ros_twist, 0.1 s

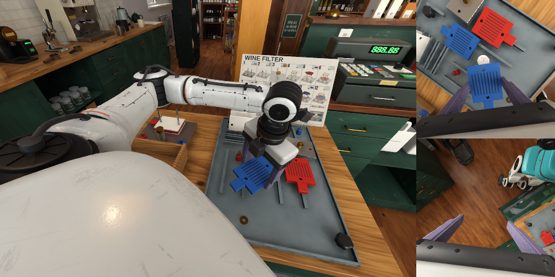R 360 -420 419, 0 0 -100, 0 100 0, 128. L 428 244 86, 10 10 -99, -7 -99 -10, 89. Base. Head 54 41. Camera 119 68 504, 44 61 -66, 81 -59 0

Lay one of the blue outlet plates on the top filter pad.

right_twist: {linear: {x: 0.000, y: 0.000, z: 0.000}, angular: {x: 0.00, y: 0.00, z: 0.00}}
right_gripper: {position: 0.128}
left_twist: {linear: {x: -0.049, y: 0.260, z: 0.065}, angular: {x: -0.21, y: -0.07, z: 1.47}}
left_gripper: {position: 0.079}
cmd_vel: {linear: {x: 0.000, y: 0.000}, angular: {z: 0.00}}
head: {pan: 0.00, tilt: 0.00}
